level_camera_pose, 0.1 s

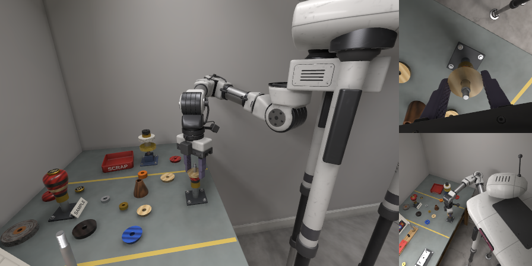R -22 315 513, 0 100 0, 76 0 -65, 49. Base. Camera 421, -1 33 94, 100 2 0
R495579378500600500576500435049 B500500500

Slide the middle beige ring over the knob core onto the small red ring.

R495579378500600500576500435062
